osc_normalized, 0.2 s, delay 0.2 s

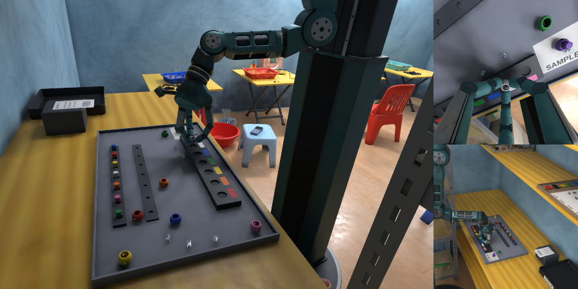R 337 -80 52, -1 0 -100, -95 -31 0, 15, tips 0 -16 152, 13 8 152, -13 8 152. Base. Camera 671 536 394, -50 -74 -46, -84 54 5

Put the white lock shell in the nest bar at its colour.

[-0.006, -0.004, -0.042, 0.000, 0.000, 0.000, 1.00, 0.000, 0.000, 0.000, 0.000, 0.000, 0.000, 0.000, 0.000, 0.000, 0.000, 0.000, 0.000]
